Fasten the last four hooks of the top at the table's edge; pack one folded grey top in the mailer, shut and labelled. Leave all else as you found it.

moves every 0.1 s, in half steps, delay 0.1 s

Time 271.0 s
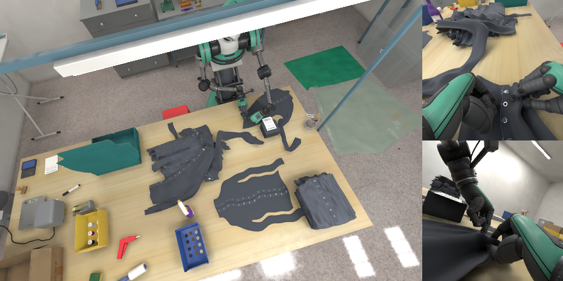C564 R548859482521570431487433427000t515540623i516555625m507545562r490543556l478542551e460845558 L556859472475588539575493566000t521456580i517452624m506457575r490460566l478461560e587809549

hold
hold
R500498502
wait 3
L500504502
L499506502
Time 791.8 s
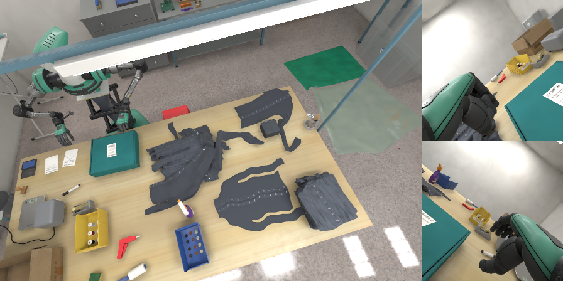C564 R215809408524582448533443425063t515508625i521585625m504585625r488586621l473587610e112791470 L317806422497584446504554584000t521456580i517453624m507457574r490459566l478461560e343769549

hold
hold
hold
hold
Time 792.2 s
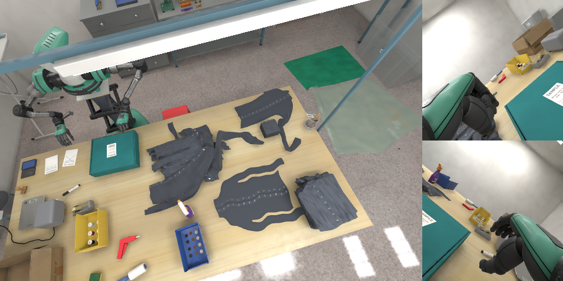C564 R215809408524582448533443425063t515508625i521585625m504585625r488586621l473587610e112791470 L317806422497584446504554584000t521456580i517453624m507457574r490459566l478461560e343769549

hold
hold
hold
hold
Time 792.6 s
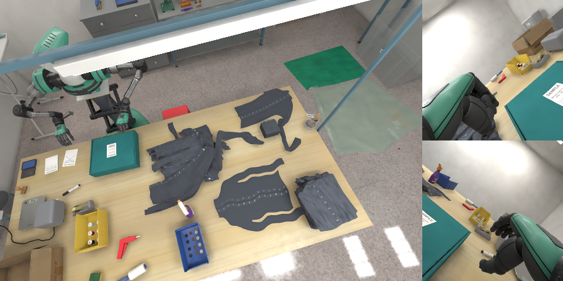C564 R215809408524582448533443425063t515508625i521585625m504585625r488586621l473587610e112791470 L317806422497584446504554584000t521456580i517453624m506457574r490459566l478461560e343769549

done
